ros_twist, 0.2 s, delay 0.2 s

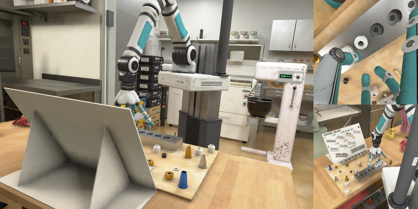R 484 203 87, -1 0 -100, 82 57 0, 37, tips 0 -27 146, 106 -35 135, 16 21 146, -15 22 146, -101 -33 139. Base. Camera 830 1071 361, -48 -85 -19, -87 48 6

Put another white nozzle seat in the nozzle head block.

twist: {linear: {x: 0.225, y: 0.037, z: -0.015}, angular: {x: 0.01, y: -0.01, z: 0.00}}
gripper: {position: 0.039}
thumb: {thumb_x: 0.000, thumb_y: 0.000, thumb_z: 0.000}
index: {index_x: 0.000, index_y: 0.000, index_z: 0.000}
middle: {middle_x: 0.000, middle_y: 0.000, middle_z: 0.000}
ring: {ring_x: 0.000, ring_y: 0.000, ring_z: 0.000}
little: {little_x: -0.006, little_y: -0.001, little_z: -0.009}
cmd_vel: {linear: {x: 0.000, y: 0.000}, angular: {z: 0.00}}
